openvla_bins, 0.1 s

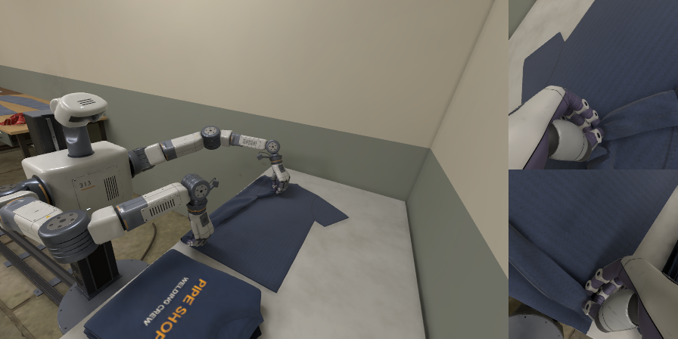R -215 239 829, -57 58 58, 67 74 -9, 0, tips 19 44 122, 25 59 126, 4 57 125, -12 52 122, -28 54 109. L 111 104 1185, -19 82 54, -62 -52 59, 0, tips 19 -48 121, 22 -63 126, 5 -55 125, -13 -53 122, -28 -54 109. Base. Camera 615, 8 -90 -42

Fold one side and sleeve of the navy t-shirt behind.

129 128 127 128 128 128 0 128 128 128 128 128 128 128 128 128 128 128 128 128 128 128 129 128 128 128 128 128 0 128 128 128 128 128 128 128 128 128 128 128 128 128 128 128 128 128 128
